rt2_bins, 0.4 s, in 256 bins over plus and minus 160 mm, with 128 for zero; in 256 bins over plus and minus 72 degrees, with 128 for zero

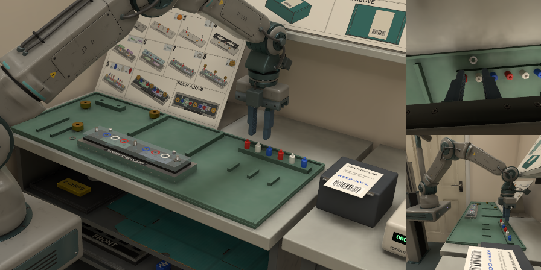R 649 -231 59, 3 -1 -100, -4 -100 0, 27. Camera -497 -769 620, 78 47 -42, 53 -85 4

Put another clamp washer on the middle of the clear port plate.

0 133 127 106 128 128 128 206
